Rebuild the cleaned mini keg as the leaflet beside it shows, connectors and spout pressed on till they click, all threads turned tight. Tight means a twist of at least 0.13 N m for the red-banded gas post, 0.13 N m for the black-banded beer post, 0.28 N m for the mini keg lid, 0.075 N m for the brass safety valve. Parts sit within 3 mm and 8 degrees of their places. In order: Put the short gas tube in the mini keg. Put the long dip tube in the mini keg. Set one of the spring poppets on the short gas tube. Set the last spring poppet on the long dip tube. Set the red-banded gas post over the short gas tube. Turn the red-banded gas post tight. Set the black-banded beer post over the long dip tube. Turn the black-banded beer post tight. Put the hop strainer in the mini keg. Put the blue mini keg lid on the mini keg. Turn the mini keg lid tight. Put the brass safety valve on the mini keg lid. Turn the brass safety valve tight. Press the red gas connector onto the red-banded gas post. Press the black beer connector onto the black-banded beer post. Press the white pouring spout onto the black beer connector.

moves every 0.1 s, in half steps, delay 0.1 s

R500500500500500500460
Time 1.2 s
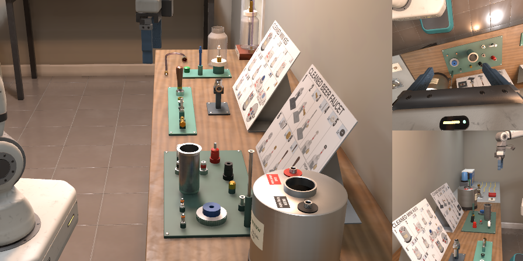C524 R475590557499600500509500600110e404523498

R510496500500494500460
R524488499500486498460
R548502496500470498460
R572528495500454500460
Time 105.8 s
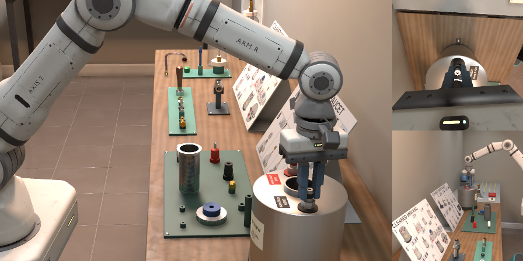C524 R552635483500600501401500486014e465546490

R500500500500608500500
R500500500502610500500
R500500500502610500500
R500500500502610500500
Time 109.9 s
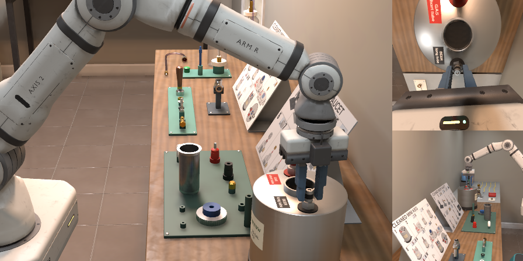C524 R552636483500600500594499535023e465546490

R500498500498390500500
R500498500500390502500
R498500500500390502500
R500500500498392500500
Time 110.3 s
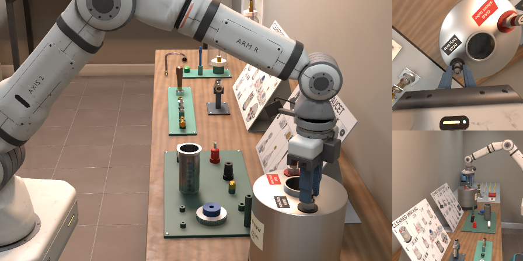C524 R552635483500600500549500587023e465546490

R500500500498392500500
R500498500498390500500
R500500500500390500500
R498500500500390500500
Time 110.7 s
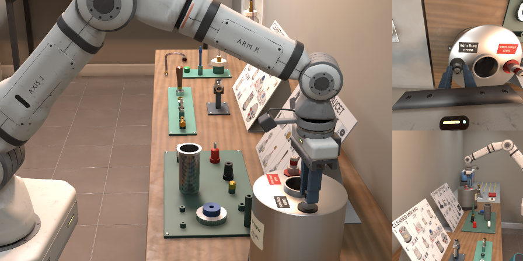C524 R552635483500600500473500596023e465546490

R498500500498390500500
R500498500498390500500
R500498500498390500500
R500500500500390500500
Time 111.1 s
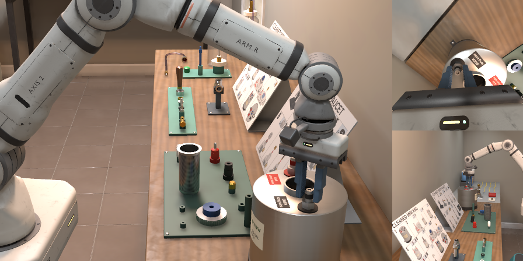C524 R552635483500600500412500548023e465546490

R500500500500394502500
R500500500498426500500
R500500500498468500500
R498498500500494500500
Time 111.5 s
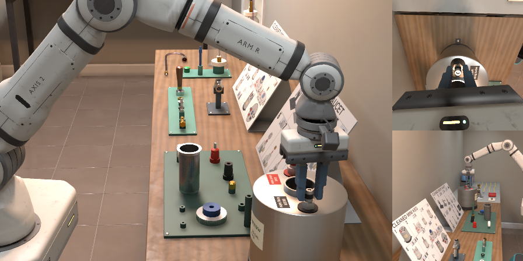C524 R552636483500600500402500480023e465546490

R500500500500500500477
R500500500
hold
hold
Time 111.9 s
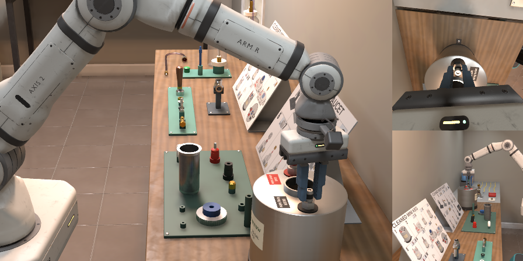C524 R552636483500600500403500477015e465546490

R500498500500504500500
R500498500502534500500
R500498500502574500500
R500498500502598500500
